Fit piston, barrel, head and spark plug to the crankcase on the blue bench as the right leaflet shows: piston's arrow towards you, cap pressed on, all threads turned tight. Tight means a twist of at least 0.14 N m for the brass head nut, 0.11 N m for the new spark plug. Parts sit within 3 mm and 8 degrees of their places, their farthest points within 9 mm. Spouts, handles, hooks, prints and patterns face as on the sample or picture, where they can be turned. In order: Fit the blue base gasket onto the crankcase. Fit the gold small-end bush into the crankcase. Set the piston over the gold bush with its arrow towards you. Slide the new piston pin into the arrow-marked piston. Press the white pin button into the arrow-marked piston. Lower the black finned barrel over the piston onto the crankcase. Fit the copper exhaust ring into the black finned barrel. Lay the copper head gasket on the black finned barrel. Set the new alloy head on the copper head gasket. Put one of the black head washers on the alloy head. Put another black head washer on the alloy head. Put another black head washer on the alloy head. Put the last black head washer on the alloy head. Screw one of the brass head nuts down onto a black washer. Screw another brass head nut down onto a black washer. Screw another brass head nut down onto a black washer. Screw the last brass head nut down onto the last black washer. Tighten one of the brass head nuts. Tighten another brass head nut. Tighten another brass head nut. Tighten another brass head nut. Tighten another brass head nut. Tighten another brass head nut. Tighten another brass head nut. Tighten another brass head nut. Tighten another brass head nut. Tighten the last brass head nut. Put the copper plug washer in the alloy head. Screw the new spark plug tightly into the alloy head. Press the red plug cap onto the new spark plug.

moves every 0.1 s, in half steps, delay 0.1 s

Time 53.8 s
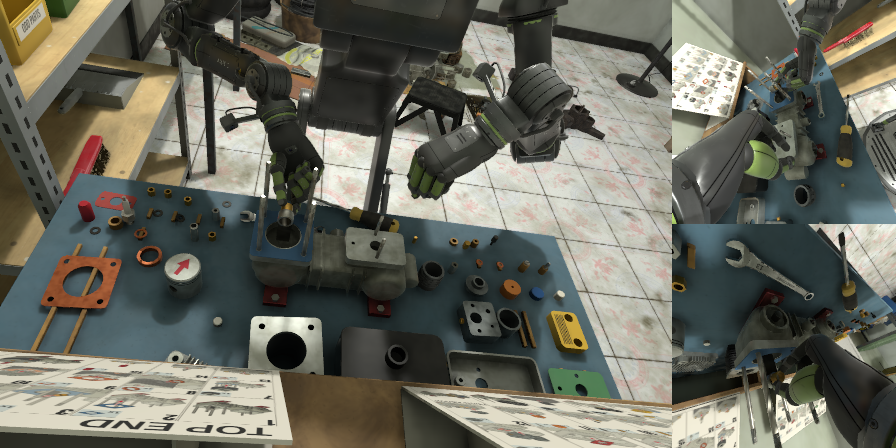C547 R500629373500503400565576503005t515534624i515562626m507545562r490542556l478542551e439616477 L556620381501600500595499531001t515465625i516442625m507457574r490460566l479461560e619617428

R500498492
R501498494
hold
hold
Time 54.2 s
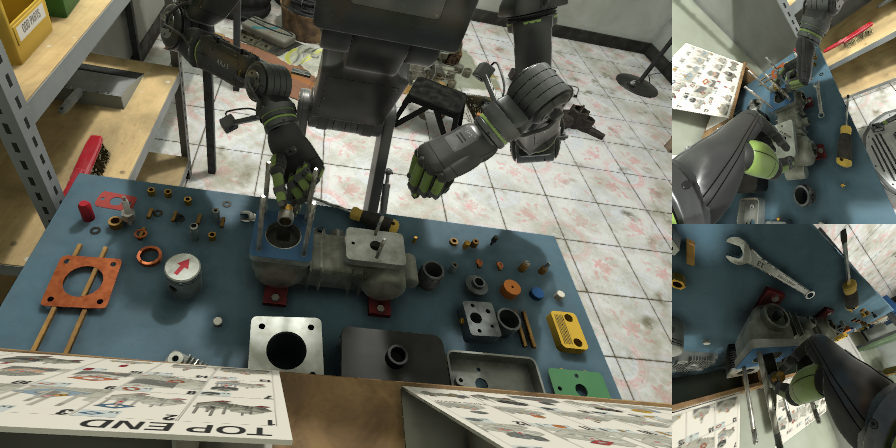C547 R500629372500503400565576503005t515534624i515561626m507545562r490542556l478542551e439617475 L556620381501600500595499531001t515465625i516442625m507457574r490460566l479461560e619617428

hold
R501498504e504502507
R500498508e504500511
R500498508e502500508
Re501500504
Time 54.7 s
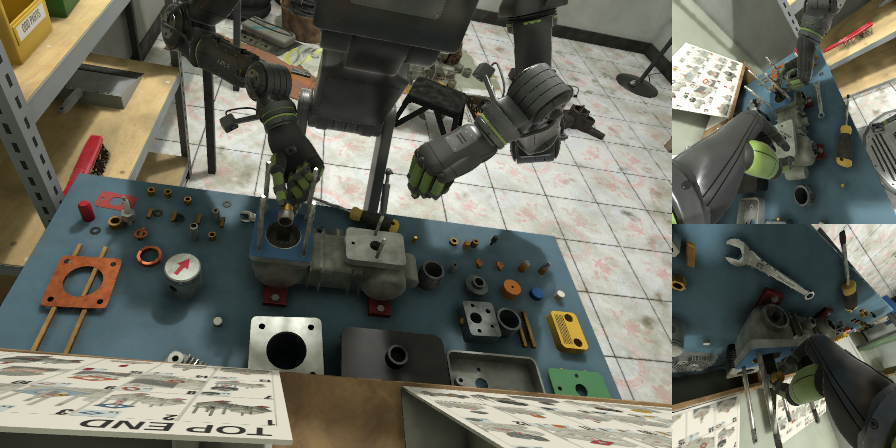C547 R500629373500503400565576503005t515534624i515562626m507545562r490542556l478542551e439617477 L556620381501600500595499531001t515465625i516442625m507457574r490460566l479461560e619617428

hold
hold
R502500500
R502500498
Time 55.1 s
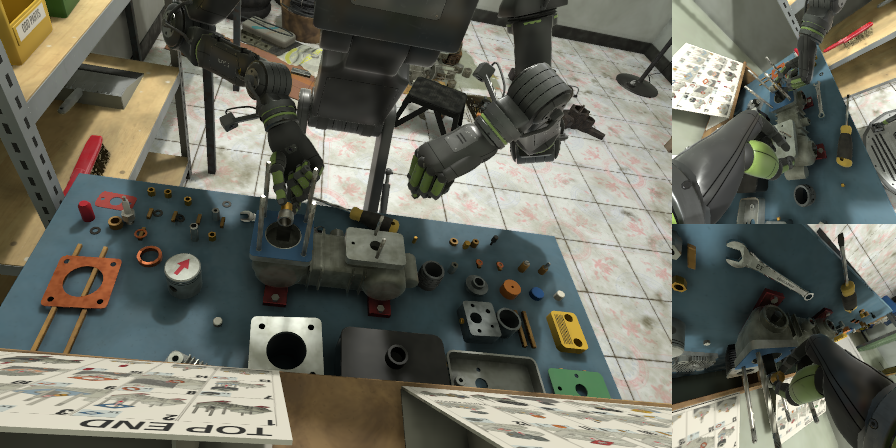C547 R500629373500503400565576503005t515534624i515562626m507545562r490542556l478542551e439617477 L556620381501600500595499531001t515465625i516442625m507457574r490460566l479461560e619617428

R501498496
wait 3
R500498500
hold
hold
R498498500
